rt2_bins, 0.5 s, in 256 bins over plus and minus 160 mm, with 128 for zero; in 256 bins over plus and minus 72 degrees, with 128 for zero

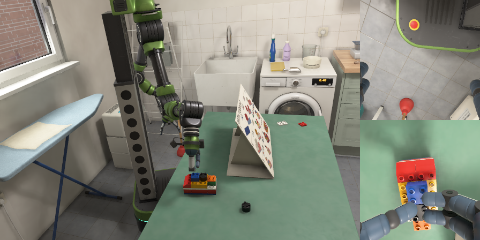R 192 -781 978, 0 0 -100, 25 97 0, 5, tips 0 -12 130, 12 11 131, -12 11 131. L 103 219 614, 4 0 -100, -100 0 -4, 126, tips 0 75 145, 12 -74 147, -12 -74 147. Base. Camera 131 -1641 1627, 3 90 -44, 99 -9 -11

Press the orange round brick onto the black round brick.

0 135 139 155 128 127 128 207 128 119 128 128 138 128 128 137 128 128 128 128 128 128 128 0 128 128 128 128 128 128 128 128 128 128 128 128
